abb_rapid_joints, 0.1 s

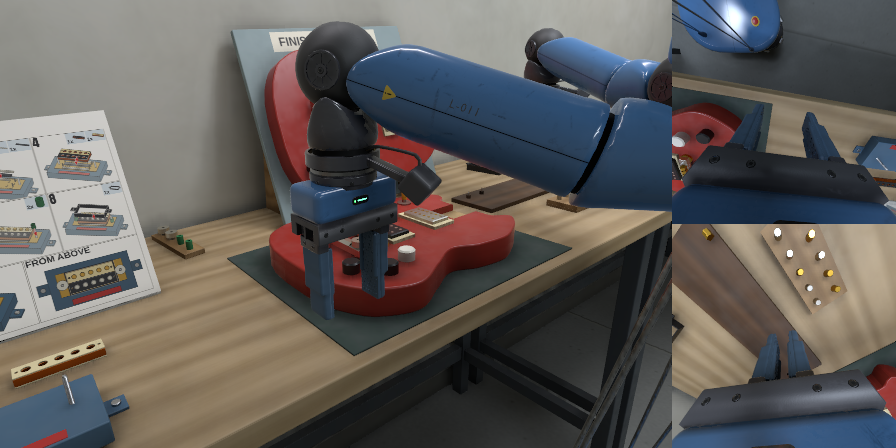R joints 29 8 99 1 -107 -82, 430 -407 96, 0 1 -100, -80 60 1, 16. L joints 21 -15 123 0 -108 -31, 319 309 100, 0 0 -100, 17 99 0, 55. Torso joints 805. Base. Camera 13 624 340, 67 -66 -35, -71 -70 -5
T_ROB_R: MoveAbsJ [29.0,7.7,98.9,0.6,-107.0,-81.8], vmax, fine, tool0;
T_ROB_R: g_MoveTo 15.6;
T_ROB_L: MoveAbsJ [21.4,-14.8,123.3,-0.1,-108.5,-31.3], vmax, fine, tool0;
T_ROB_L: g_MoveTo 55.2;
Set_torso [804.5];
Set_base [0.0,0.0,0.0];

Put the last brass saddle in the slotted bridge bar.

T_ROB_R: MoveAbsJ [35.6,11.1,94.6,0.2,-105.9,-94.5], vmax, fine, tool0;
T_ROB_L: MoveAbsJ [21.4,-14.8,123.2,-0.1,-108.5,-31.2], vmax, fine, tool0;
Set_base [-0.1,0.0,0.0];
